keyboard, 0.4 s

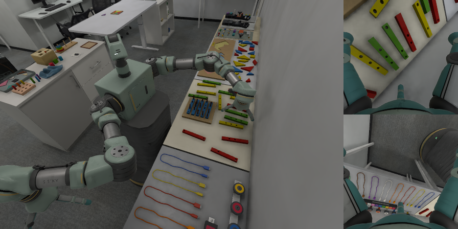R -446 641 140, 0 100 0, 49 0 87, 142, tips 0 -108 127, 96 55 129, -96 55 129. L 378 735 678, 22 87 45, 40 -50 77, 142, tips 0 101 134, 88 -51 134, -88 -51 134. Base. Camera 838, -4 75 66, 100 5 0

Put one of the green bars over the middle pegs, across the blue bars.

L> f2 s1 q1
